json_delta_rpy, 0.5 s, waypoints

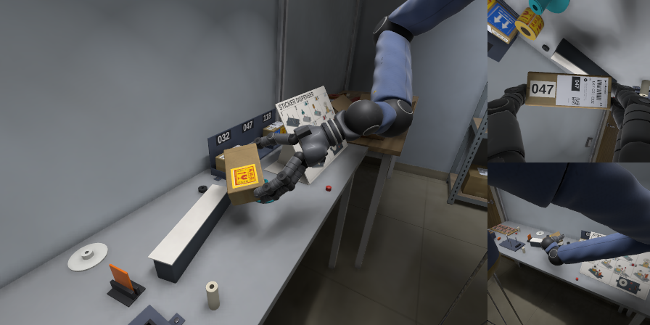R 619 -207 168, 85 18 -50, -38 85 -35, 142, tips 0 -83 178, 15 82 179, -15 81 178. Base. Camera 487 318 458, 28 -85 -45, -95 -30 -3

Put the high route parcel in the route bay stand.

{"arm": {"position": {"x": 40.4, "y": -83.6, "z": 103.3}, "rotation": {"roll": -26.6, "pitch": 5.8, "yaw": 15.3}, "grip": 0.83, "thumb": {"thumb_x": 0.0, "thumb_y": 11.5, "thumb_z": 3.3}, "index": {"index_x": 0.0, "index_y": -10.0, "index_z": 3.0}, "middle": {"middle_x": 0.0, "middle_y": -11.4, "middle_z": 2.7}}}
